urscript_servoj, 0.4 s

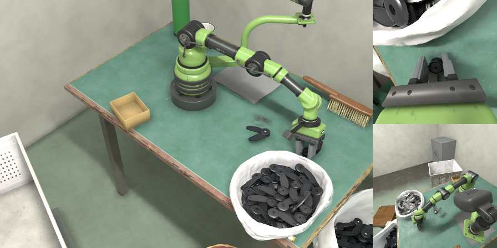R joints -53 88 27 -37 66 -94, 332 354 30, 32 -3 -95, -63 -75 -19, 32. Camera 1303 -21 1165, -70 -1 -71, 3 100 -4
servoj([-0.9168, 1.5340, 0.4727, -0.6434, 1.1512, -1.6484])
rq_move(168)

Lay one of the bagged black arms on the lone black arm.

servoj([-0.9172, 1.5447, 0.4564, -0.6442, 1.1572, -1.6521])
rq_move(194)
